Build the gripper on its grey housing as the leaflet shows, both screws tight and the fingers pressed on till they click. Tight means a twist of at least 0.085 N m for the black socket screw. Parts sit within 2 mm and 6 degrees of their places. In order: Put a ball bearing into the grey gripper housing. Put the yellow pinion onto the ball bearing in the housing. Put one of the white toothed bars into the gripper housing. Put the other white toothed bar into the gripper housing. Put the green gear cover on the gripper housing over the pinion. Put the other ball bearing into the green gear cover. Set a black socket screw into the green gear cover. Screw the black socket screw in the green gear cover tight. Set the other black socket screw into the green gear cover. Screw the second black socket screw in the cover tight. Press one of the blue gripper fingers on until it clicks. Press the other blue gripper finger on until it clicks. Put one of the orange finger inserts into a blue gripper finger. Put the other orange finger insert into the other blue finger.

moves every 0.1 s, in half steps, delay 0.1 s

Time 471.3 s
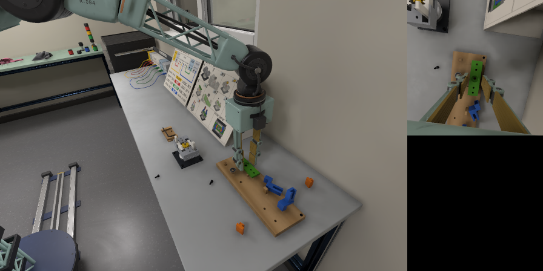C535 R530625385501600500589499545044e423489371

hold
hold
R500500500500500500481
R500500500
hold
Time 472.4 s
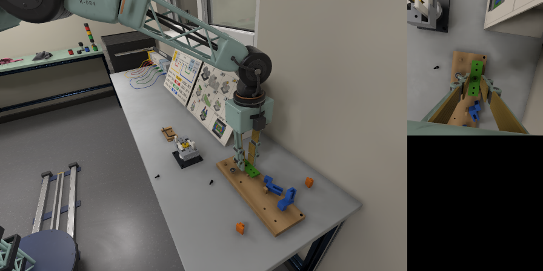C535 R530625384501600500589499545033e423489371

R500484500
R500460500
R500440502
R496420501
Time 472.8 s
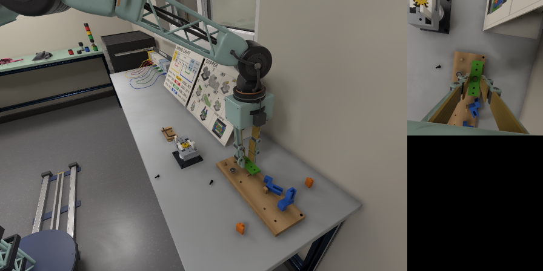C535 R530617385502600500589499545033e422484371

R489416504
R468434513
R443458524
R421484534
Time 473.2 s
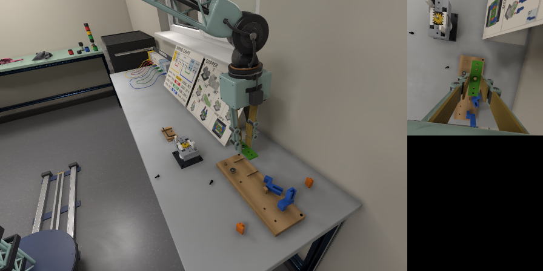C535 R523604387502600500589498545033e416468372

R407492539
R403498542
R403498542
R403498542
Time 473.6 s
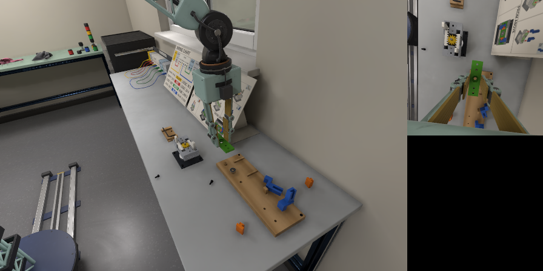C535 R503603396503600500589497545033e407449378

R403498542
R405498540
R407500541501498506500
R417508535
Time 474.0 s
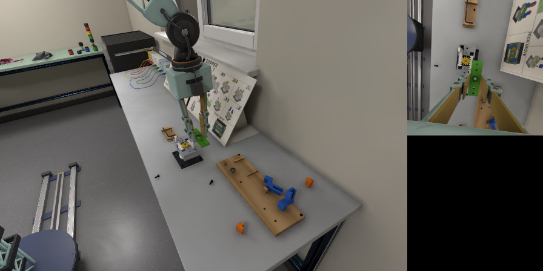C535 R483603405503600500589497545033e398437384

R432514528
R461522518
R484528509
R498524502
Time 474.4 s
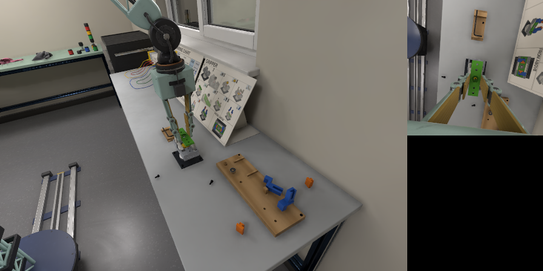C535 R473607409501600500589499545033e396435388

R502514500
hold
hold
hold
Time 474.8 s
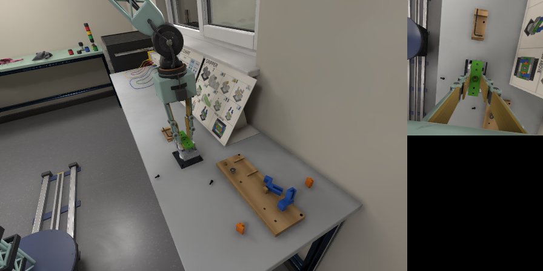C535 R473609409500600500589500545033e397437388

hold
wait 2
R500504500
R500508500
R500510498
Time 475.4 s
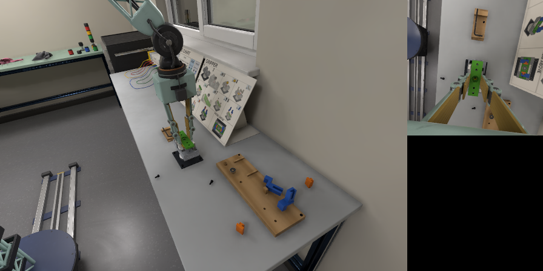C535 R473609409500600500589500545033e397437388

R500510498500502500500
R500510500
R500510500
R498510500
